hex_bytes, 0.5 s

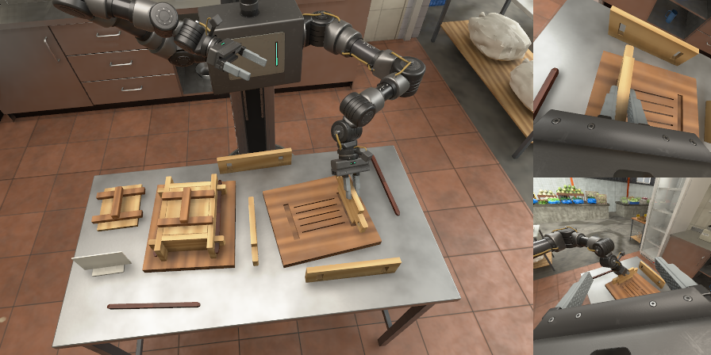R -54 584 819, 88 24 -42, -35 -28 -89, 110. L 248 930 619, 12 74 -66, -97 -7 -25, 18. Base. Camera 1849, -3 80 60, 100 3 0

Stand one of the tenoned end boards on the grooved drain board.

8008008008008008000007907F08747ED7FD815FED800800800
